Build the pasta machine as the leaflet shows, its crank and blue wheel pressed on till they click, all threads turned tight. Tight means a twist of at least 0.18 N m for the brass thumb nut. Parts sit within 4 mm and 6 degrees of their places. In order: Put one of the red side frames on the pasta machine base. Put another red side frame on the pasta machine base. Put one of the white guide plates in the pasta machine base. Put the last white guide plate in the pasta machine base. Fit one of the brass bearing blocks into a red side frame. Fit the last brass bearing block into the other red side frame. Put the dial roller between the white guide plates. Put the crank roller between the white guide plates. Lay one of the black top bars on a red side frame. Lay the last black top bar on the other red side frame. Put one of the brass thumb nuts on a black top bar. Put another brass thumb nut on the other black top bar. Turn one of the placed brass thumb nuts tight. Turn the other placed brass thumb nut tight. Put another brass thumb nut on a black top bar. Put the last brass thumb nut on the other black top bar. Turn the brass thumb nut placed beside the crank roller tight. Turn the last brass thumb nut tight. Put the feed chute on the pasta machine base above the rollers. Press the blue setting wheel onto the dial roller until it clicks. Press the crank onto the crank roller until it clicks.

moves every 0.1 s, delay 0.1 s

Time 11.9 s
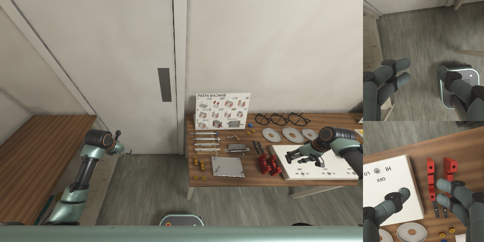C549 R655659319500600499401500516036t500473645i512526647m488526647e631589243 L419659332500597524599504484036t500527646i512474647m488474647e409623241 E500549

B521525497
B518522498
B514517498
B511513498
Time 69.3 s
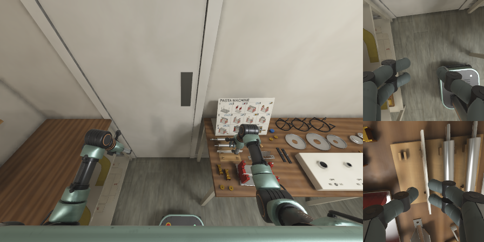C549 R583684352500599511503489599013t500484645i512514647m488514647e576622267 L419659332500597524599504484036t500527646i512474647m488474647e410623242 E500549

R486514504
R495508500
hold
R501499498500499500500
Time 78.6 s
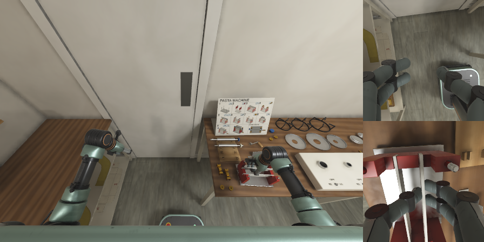C549 R608687320503600509506491599000t500492644i512507646m488507646e604618235 L419659332500597524599504484036t500527646i512474647m488474647e409623242 E500549

R500502499
R499501499
R499501499
R498500499
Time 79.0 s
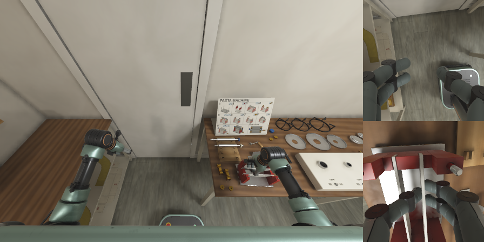C549 R608688320504599509506491599000t500492644i512507646m488507646e603618236 L419659332500597524599504484036t500527646i512474647m488474647e409623242 E500549

R498500500
R498500500
R499501499500500501500
R500501499501500502500
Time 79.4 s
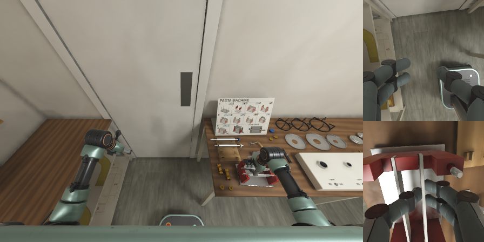C549 R608689320504600509506491599000t500492644i512507646m488507646e603619236 L419659332500597524599504484036t500527646i512474647m488474647e409623242 E500549

R500500499501500503500
R500500499
hold
hold
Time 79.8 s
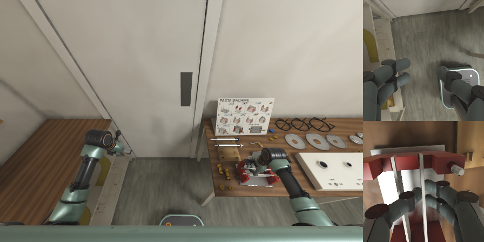C549 R608689320501600510506490599000t500492644i512507646m488507646e604618236 L419659332500597524599504484036t500527646i512474647m488474647e409623242 E500549

hold
R499501499
R499502499
R499503499
R499503499
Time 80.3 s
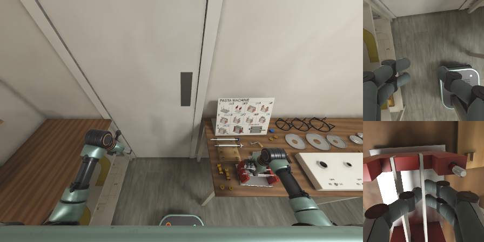C549 R608690320501600510506490599000t500492644i512507646m488507646e603618236 L419659332500597524599504484036t500527646i512474647m488474647e409623242 E500549

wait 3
Rt500521488i500483491m500483491
Rt500507497i500494498m500494498
Rt500499500i500501500m500501500
Rt500498500i500502500m500502500
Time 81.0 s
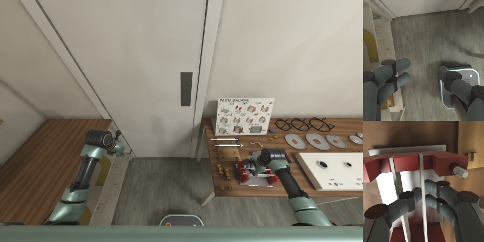C549 R608691320501599510506490599000t500491645i512507646m488508646e603619236 L419659332500597524599504484036t500527646i512474647m488474647e409623242 E500549

Rt500497500i500503500m500503500
hold
Ri500502500m500502500
hold
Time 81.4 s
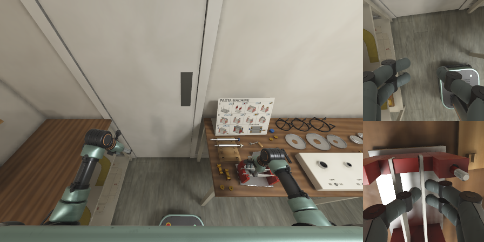C549 R608691320501600510506490599005t500488645i512510646m488511646e603619236 L419659332500597524599504484036t500527646i512474647m488474647e409623242 E500549

hold
hold
R500487499t500491500i500509500m500509500
R501473500t500488500
R501457503501498501500t500492500i500508500
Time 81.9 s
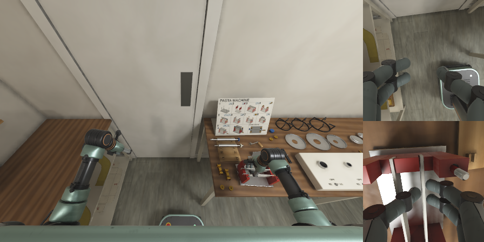C549 R608688320501600510506490599013t500484645i512514646m488515646e606617235 L419659332500597524599504484036t500527646i512474647m488474647e409623242 E500549

R500448506501494502500
R492449507501483502500
R483457506501474501500
R478471505500468501500m500501500
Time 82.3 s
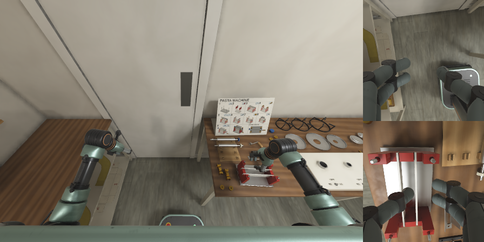C549 R604666323497599511484488598025t500478645i512520646m488520646e614610237 L419659332500597524599504484036t500527646i512474647m488474647e409623242 E500549

R478484504499467500500
R478495505500467500500
R479501506500466500500
R480508508499466500500
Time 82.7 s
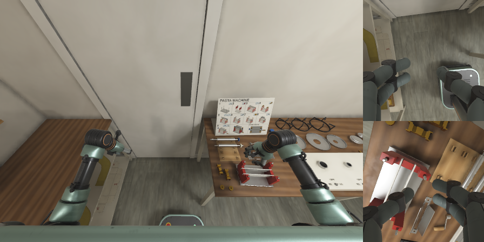C549 R597662325493599509445489583025t500478645i512520646m488520646e608615242 L419659332500597524599504484036t500527646i512474647m488474647e409623242 E500549

R479514509498467500500
R477521509496467501500
R474526509494466501500
R470532508491467501500
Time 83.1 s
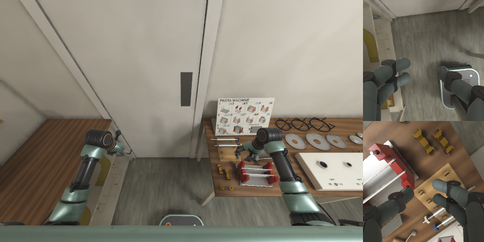C549 R586671329489599498410491543025t500478645i512520646m488521646e592622251 L419659332500597524599504484036t500527646i512474647m488474647e409623242 E500549

R466536505487469501500
R464536500484473500500
R464533495482477499500
R471526492484482498500
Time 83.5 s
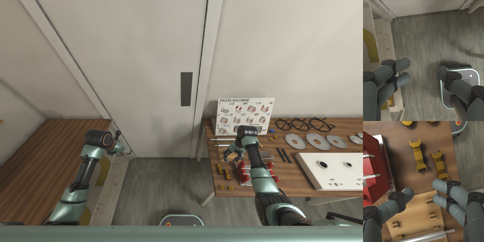C549 R572686329494596472400495507025t500478645i512520646m488521646e572623266 L419659332500597524599504484036t500527646i512474647m488474647e410623242 E500549

R479518490487487497500
R486511491490492497500
R492506493493495498500
R497503496
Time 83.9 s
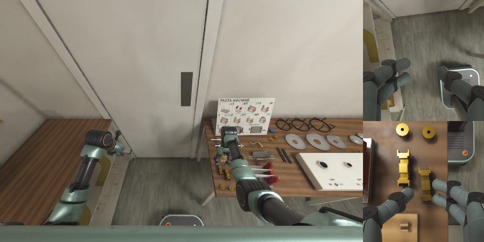C549 R566691326502591458400499494025t500478645i512520646m488521646e563621273 L419659332500597524599504484036t500527646i512474647m488474647e410623242 E500549

hold
R501500498500500499500
R501499498
hold
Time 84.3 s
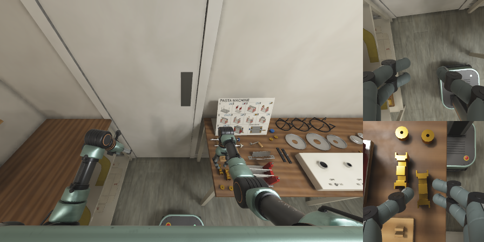C549 R565692325503590456400500492025t500478645i512520646m488521646e562621274 L419659332500597524599504484036t500527646i512474647m488474647e409623242 E500549

R500500499
R501507499
R501515499
R501520499
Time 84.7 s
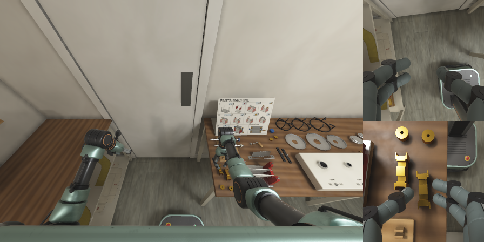C549 R565694325503590456400500492025t500478645i512520646m488521646e563620275 L419659332500597524599504484036t500527646i512474647m488474647e410623242 E500549

R500522499
R500517500501500500500
R500512499
hold
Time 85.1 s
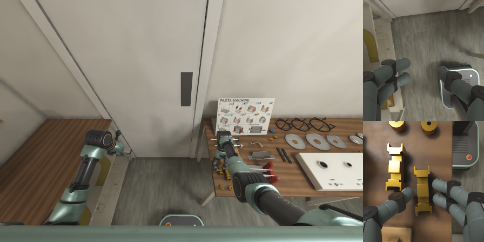C549 R565702325503590456400500492025t500478645i512520646m488521646e562618278 L419659332500597524599504484036t500527646i512474647m488474647e410623242 E500549

hold
R501500499t500500501m500500501
hold
hold
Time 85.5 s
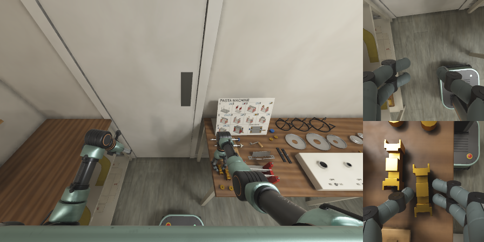C549 R565703326503590456400500492025t500478646i512520646m488520646e562618279 L419659332500597524599504484036t500527646i512474647m488474647e410623242 E500549

Rt500504500i500496500m500497500
Rt500506500m500496500
Ri500496500m500495500
Rt500505500i500495500
Rt500500499m500495500
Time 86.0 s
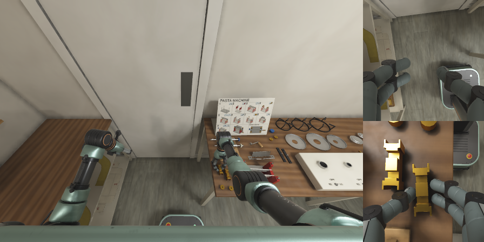C549 R565703326503590456400500492016t500483646i512516646m488517646e563618279 L419659332500597524599504484036t500527646i512474647m488474647e410623242 E500549

Ri500495500m500495500
Rt500499500i500501500m500495500
Ri500501500m500495500
Rm500495500
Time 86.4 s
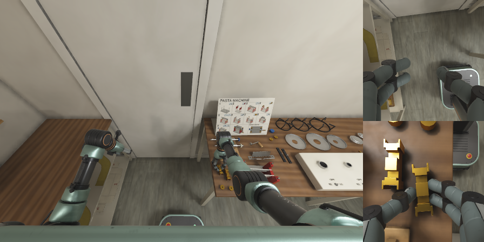C549 R565703326503590457400499492015t500482646i512515647m488515647e563618279 L419659332500597524599504484036t500527646i512474647m488474647e410623242 E500549

Rt500507497i500493498m500494498
Rt500515493i500487495m500489495
Rt500521490i500483493m500484493
hold
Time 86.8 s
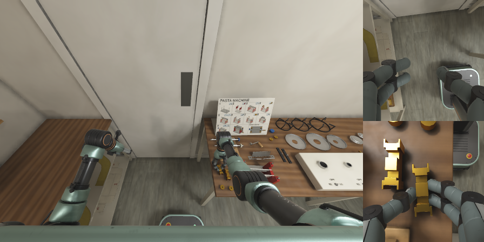C549 R565703326503590457400499492011t500484644i512512646m488513646e562618279 L419659332500597524599504484036t500527646i512474647m488474647e410623242 E500549

hold
R502489499
R504478500502501500500
R513468509508506503500t500513495i500489496m500490496
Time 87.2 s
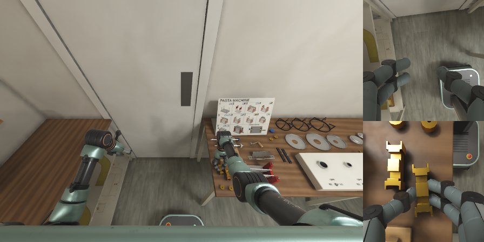C549 R565699326503590458400500493010t500485645i512512646m488512646e563619275 L419659332500597524599504484036t500527646i512474647m488474647e410623241 E500549

R523462515514510506500m500489496
R533454515518510508500t500516493i500487495m500488495
R537451508517507508500t500518492i500485494m500486494
R540453499513503505500t500519491i500484493
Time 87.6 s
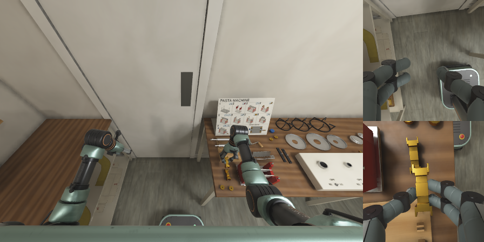C549 R577682332490597479401490504010t500485645i512512646m488512646e578623264 L419659332500597524599504484036t500527646i512474647m488474647e409623242 E500549

R543457493509500503500
R549466487504498500500m500485493
R553476484499497498500
R557487484495498497500
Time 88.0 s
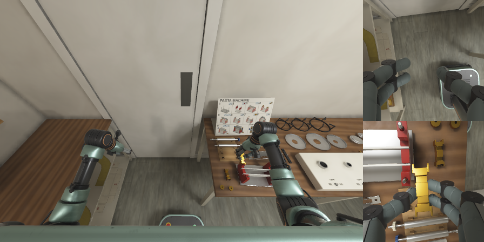C549 R597668328489598486401489501010t500485645i512512646m488512646e599618257 L419659332500597524599504484036t500527646i512474647m488474647e409623242 E500549

R558494486493500496500
R559501486491502495500
R555505486490503495500
R547510485488503496500
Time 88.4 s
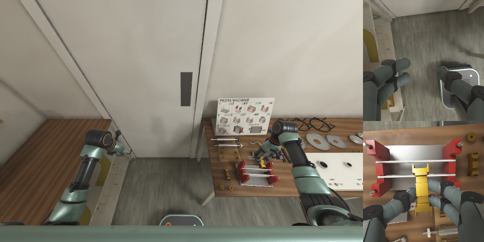C549 R621668322494596474400495504010t500485645i512512646m488512646e608610259 L419659332500597524599504484036t500527646i512474647m488474647e409623242 E500549

R535514485488503497500
R518515488488501499500
R504514491490499500500
R497508495494499500500
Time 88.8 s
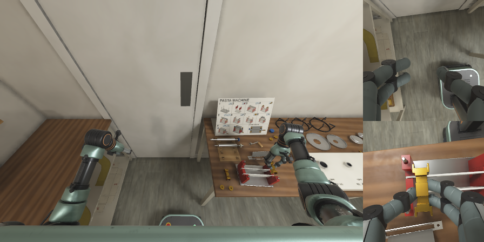C549 R631675317495591459400497507010t500485645i512512646m488512646e606608267 L419659332500597524599504484036t500527646i512474647m488474647e409623242 E500549

R498502497498499499500
hold
hold
R508499498501501500500
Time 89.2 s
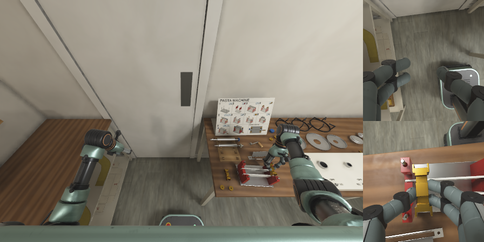C549 R631676316496590457400498506010t500485645i512512646m488512646e605608268 L419659332500597524599504484036t500527646i512474647m488474647e409623242 E500549

R516499497502502500500
R517500497503502500500
R513501498
R507500498
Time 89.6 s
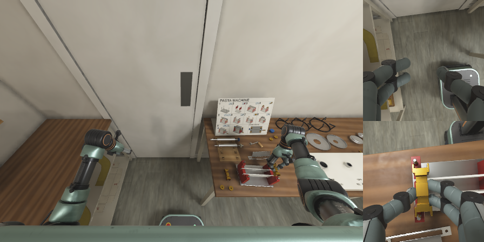C549 R637677316494591459400498508010t500485645i512512646m488512646e608606268 L419659332500597524599504484036t500527646i512474647m488474647e409623242 E500549

hold
hold
hold
hold
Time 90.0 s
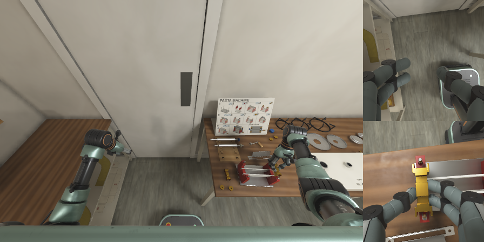C549 R638676316495591460400498508010t500485645i512512646m488512646e608606268 L419659332500597524599504484036t500527646i512474647m488474647e409623242 E500549

hold
Rm500486494
hold
R498498498
hold
R499498499
R500499499
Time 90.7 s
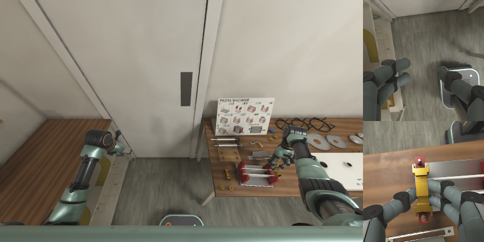C549 R638676316495591460400498508010t500485645i512512646m488512646e608606268 L419659332500597524599504484036t500527646i512474647m488474647e409623242 E500549

R500500499
R500501499
R499501499
R499500499
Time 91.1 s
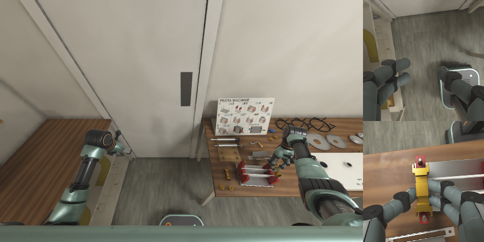C549 R638677316495591459400498508010t500485645i512512646m488512646e608606269 L419659332500597524599504484036t500527646i512474647m488474647e409623242 E500549

R499499499
R499499499
R499499498
hold
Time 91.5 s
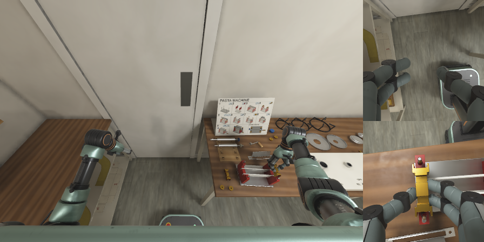C549 R638678316495591460400498508010t500485645i512512646m488512646e608606269 L419659332500597524599504484036t500527646i512474647m488474647e409623242 E500549

R500499498
R499500498i500483492
R499501499
R499501499
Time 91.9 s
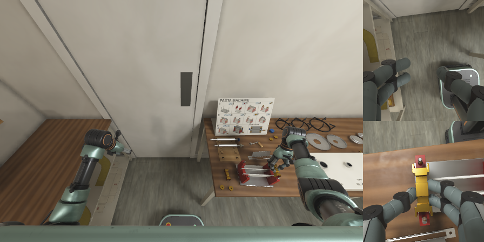C549 R638679315495591460400498508010t500485645i512512646m488512646e608606269 L419659332500597524599504484036t500527646i512474647m488474647e409623242 E500549

hold
hold
hold
R499498499499500500500
R499499499
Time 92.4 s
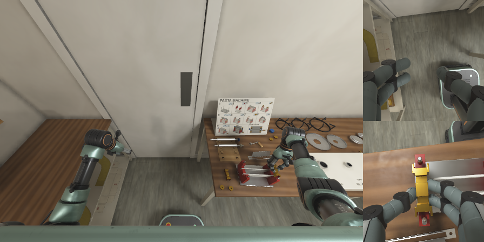C549 R638679315495591459400498508010t500485645i512512646m488512646e607606270 L419659332500597524599504484036t500527646i512474647m488474647e409623242 E500549

R499501500498500500500
R500503500497500500500
R499507500497500500500
R499511500497500500500
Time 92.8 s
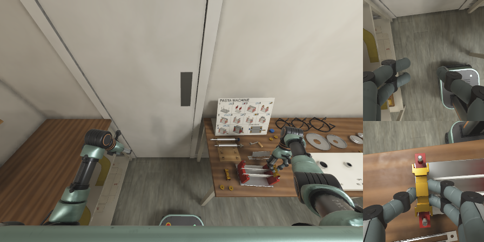C549 R638681316494590456400498508010t500485645i512512646m488512646e605604274 L419659332500597524599504484036t500527646i512474647m488474647e409623242 E500549

R499510499
R499506499
hold
hold
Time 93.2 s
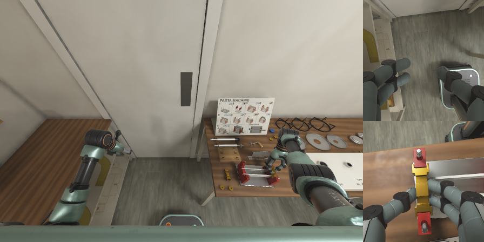C549 R638685316494589454400498508010t500485645i512512646m488512646e603602279 L419659332500597524599504484036t500527646i512474647m488474647e409623241 E500549

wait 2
R499499499t500514494i500487494m500490496
Rt500505498i500495498m500496499
Rt500499500i500501500m500501500
Rt500498500i500502500m500502500
Rt500497500i500503500m500503500
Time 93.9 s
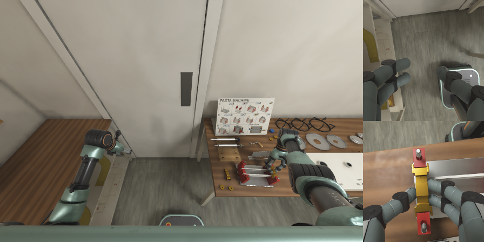C549 R638685316494589454400498508015t500482645i512514646m488514646e603602279 L419659332500597524599504484036t500527646i512474647m488474647e409623242 E500549

Rt500497500i500503500m500504500
Ri500503500m500503500
Rt500499500i500504500m500503500
Ri500504500m500503500
Rt500499500
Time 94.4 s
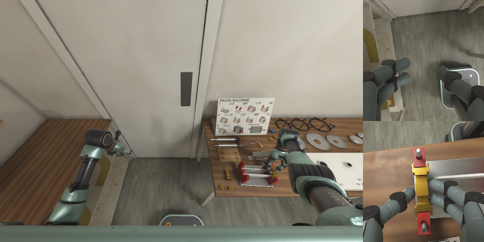C549 R638685316494589454400498508021t500480645i512518646m488518646e603602279 L419659332500597524599504484036t500527646i512474647m488474647e409623242 E500549

hold
hold
hold
R500487499t500495500i500505500m500505500
R500476500501500500500
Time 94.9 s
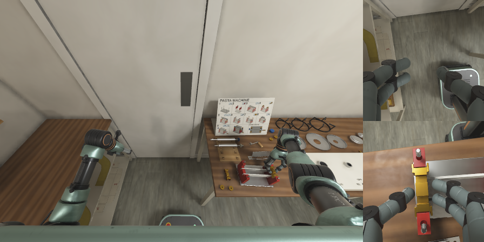C549 R638685316494589454400498508024t500479645i512520646m488520646e604603278 L419659332500597524599504484036t500527646i512474647m488474647e409623242 E500549

R500469502506501498500
R498468504510502498500
R495469506512501498500m500501500
R479477507512498498500
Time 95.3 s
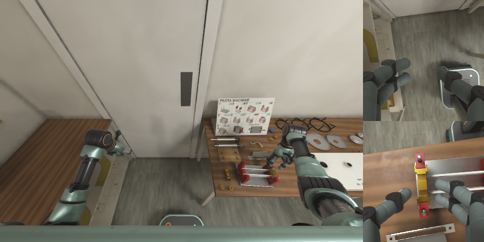C549 R637672318496593463400500510033t500474645i512524646m488524646e611606265 L419659332500597524599504484036t500527646i512474647m488474647e409623242 E500549

R460486506512495498500
R445493504511494499500
R439498501511494500500
R435504498511495501500
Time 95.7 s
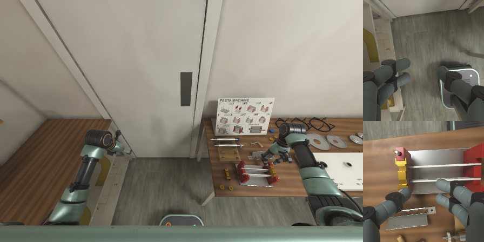C549 R617668321501598481400501502033t500474645i512525646m488525646e609612252 L419659332500597524599504484036t500527646i512474647m488474647e409623242 E500549

R437508495511496501500
R439512494511498502500
R440516493511500503500
R447523494509501503500
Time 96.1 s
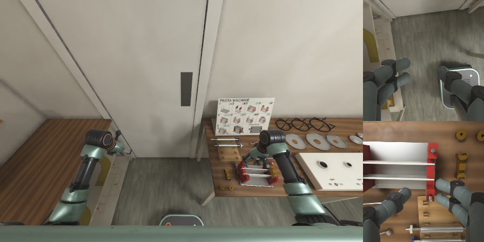C549 R591673319499600497400499499033t500474645i512525646m488525646e596622242 L419659332500597524599504484036t500527646i512474647m488474647e409623242 E500549

R455533494506502501500
R467537494
R480534493500499499500
R489528493499498499500
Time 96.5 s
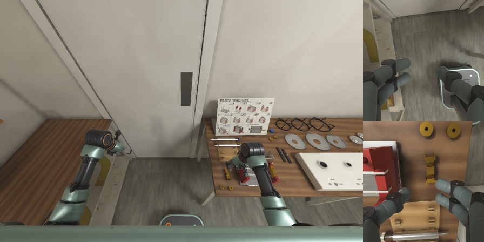C549 R578685318499600502400499500033t500474645i512525646m488525646e579629236 L419659332500597524599504484036t500527646i512474647m488474647e410623242 E500549

R495519494498499499500
R498511496
R499504498
R500500499500499500500
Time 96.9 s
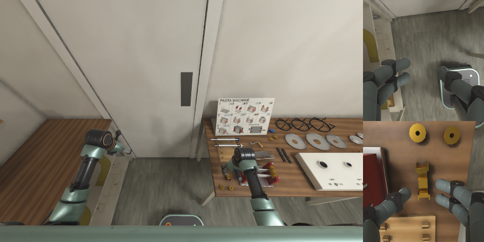C549 R575693316500600500400500499033t500474645i512525646m488525646e575629236 L419659332500597524599504484036t500527646i512474647m488474647e410623242 E500549

hold
hold
R502507499
R502515500
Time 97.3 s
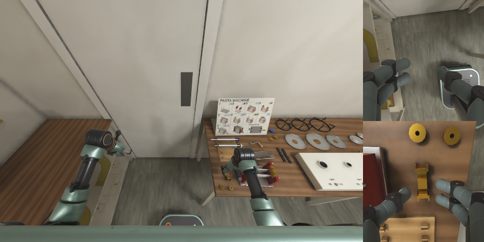C549 R575693316500600500400500498033t500474645i512525646m488525646e576629236 L419659332500597524599504484036t500527646i512474647m488474647e410623242 E500549

R502521500
R501521500
R500518499
R500512499
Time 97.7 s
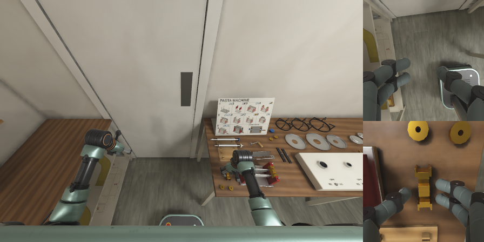C549 R576702316500600500400500498033t500474645i512525646m488525646e574629238 L419659332500597524599504484036t500527646i512474647m488474647e410623242 E500549

R500505499
R500501498
hold
hold
